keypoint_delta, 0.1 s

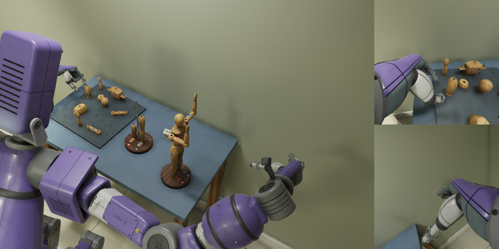R 288 735 589, -22 57 79, 96 0 27, 96, tips 15 -12 123, 21 106 124, 4 106 125, -13 107 122. L -441 1026 1235, 54 81 -24, -41 0 -91, 22, tips 15 -22 124, 15 -73 125, 6 -44 74, -10 -40 66. Base. Camera 1094, 4 71 70, 100 -6 0

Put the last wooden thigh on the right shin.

R500500500i500500500r500500500 L516509492499500496503500505t500499500i500500500m500500500r500500500 B500500500
